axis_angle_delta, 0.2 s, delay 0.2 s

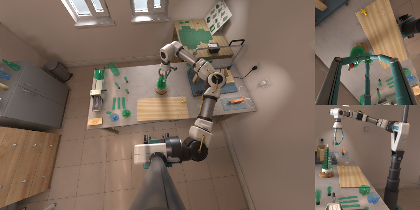R 622 -110 341, 0 0 -100, -53 85 0, 17, tips 0 -14 198, 13 7 199, -13 7 199. Base. Camera 43 -11 1156, 37 -2 -93, -7 -100 0

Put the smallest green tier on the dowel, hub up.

position: 8.4 1.0 2.0; rotation: -0.30 -0.95 -0.07 0.2; gripper: 0.2; thumb: 0.0 0.8 -0.3; index: -1.4 -0.8 -0.5; middle: 1.4 -0.6 -0.5
base: 0.0 0.0 0.0
